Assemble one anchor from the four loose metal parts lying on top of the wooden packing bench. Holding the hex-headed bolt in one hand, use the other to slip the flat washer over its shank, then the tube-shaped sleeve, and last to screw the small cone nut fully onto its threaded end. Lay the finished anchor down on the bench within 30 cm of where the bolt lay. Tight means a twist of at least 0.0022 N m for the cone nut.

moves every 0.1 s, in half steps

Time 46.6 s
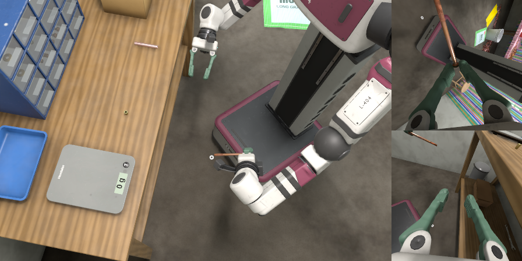C568 R509762405480540411403501522036e565702466 L549760335519574564487437576011e589696321

R500544498e496540498 L500544500e498538500
R500540498e500540500 L500540500e500540500
R500538500e500540502 L500538500e502540500
R500538502e500540502 L500538500e500540500
R500540502e500540502 L500540500e500540500
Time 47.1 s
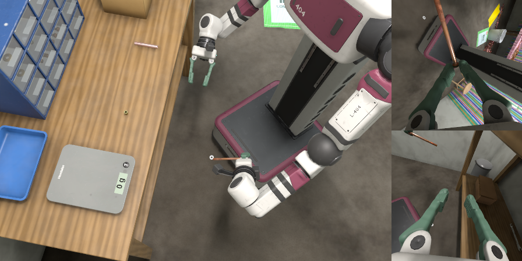C568 R509774405480540411403501522036e565713465 L549771335519574564487437576011e589707321

R500540500e500540500 L500540500e500540500
R500538500e500540502 L500538500e502540500
R500540500e500540500 L500540500e500540500
R500538500e500540502 L500538500e500540500
R500540500e498540500 L500540500e500540500
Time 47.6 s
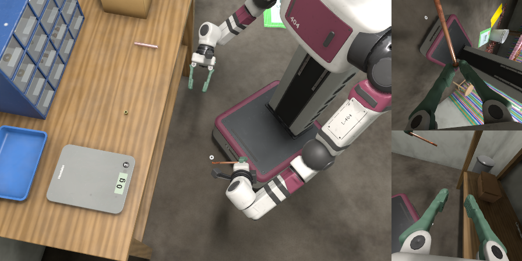C568 R508785405480540411403501522036e565724465 L548782335519574564487437576011e589718321

R500540500e498540500 L500540500e500540500
R500538500e500540500 L500538500e502540500
R500538500e500538502 L500536500e502540500
R500538500e500538502 L502538500e502540500
R500540500e498540500 L500542500e500538500
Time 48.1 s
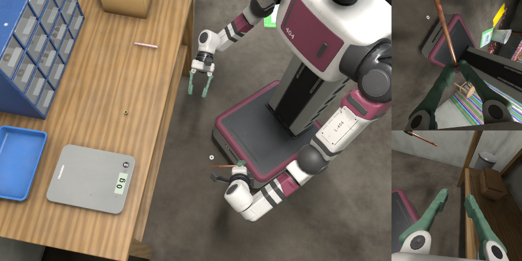C568 R508796405480540411403501522036e565735465 L549794335519574564487437576011e589729321

R500540500e498540500 L500540500e498538500
R500538500e500538500 L500538500e500538500
R500538500e500538500 L500536500e500538500
R500538500e500538502 L500536500e500538500
R500536500e500538502 L500536500e502540500
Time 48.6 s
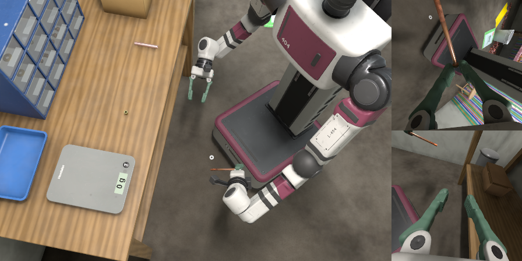C568 R508807405480540411403501522036e565746465 L549804335519574564487437576011e589740321

R500538500e500540502 L500540500e500540500
R500542500e500540500 L500542500e500540500
R500538500e500540502 L500538500e500540500
R500536500e502538502 L500536500e502540500
R502538500e500538502 L500538500e500540500
